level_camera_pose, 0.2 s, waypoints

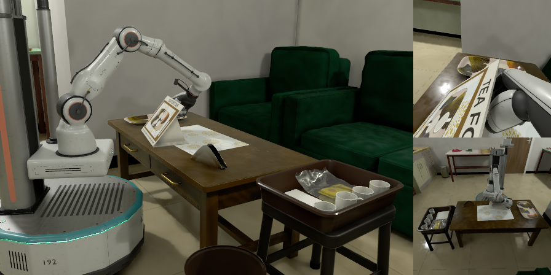R -192 441 1851, -43 89 -15, -34 -1 94, 0, tips 21 57 176, 34 76 178, 9 76 177, -14 57 84, -30 57 76. Base. Camera 490, 0 27 96, 100 -1 0
R452610713457589485466499594000t500500500i500500500m500500500r500500500l500500500 B500500500

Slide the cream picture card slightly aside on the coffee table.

Rt502515495i498491497m499495497r499501497l500501498
